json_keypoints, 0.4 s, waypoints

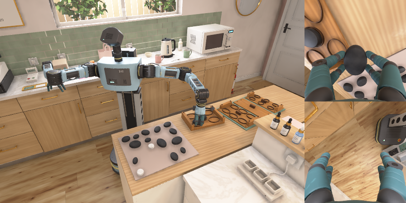R 78 -590 182, 0 0 -100, 0 100 0, 112, tips 19 -66 131, 19 66 131, -19 66 131, -19 -66 131. L 287 610 99, 1 -1 -100, 100 0 1, 43, tips 19 30 131, 19 -30 131, -19 -30 131, -19 31 131. Base. Camera 1317 476 916, -83 -15 -54, -15 99 -4
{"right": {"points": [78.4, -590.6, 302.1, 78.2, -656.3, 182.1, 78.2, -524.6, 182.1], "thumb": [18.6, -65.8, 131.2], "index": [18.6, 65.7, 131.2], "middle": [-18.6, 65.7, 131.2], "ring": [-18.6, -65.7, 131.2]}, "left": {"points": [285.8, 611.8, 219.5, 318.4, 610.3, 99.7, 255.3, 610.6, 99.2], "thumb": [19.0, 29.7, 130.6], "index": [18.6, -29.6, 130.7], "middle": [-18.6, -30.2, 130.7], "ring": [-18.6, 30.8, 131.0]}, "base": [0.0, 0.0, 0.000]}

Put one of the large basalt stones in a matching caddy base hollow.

{"right": {"points": [78.4, -590.6, 302.0, 78.1, -656.3, 181.9, 78.1, -524.6, 182.1]}, "left": {"points": [177.8, 727.5, 214.8, 199.9, 736.1, 94.6, 154.7, 718.0, 94.9], "thumb": [18.1, 16.9, 127.4], "index": [18.6, -9.4, 125.1], "middle": [-18.6, -7.9, 124.9], "ring": [-18.6, 10.0, 125.5]}, "base": [0.0, 0.1, 0.000]}
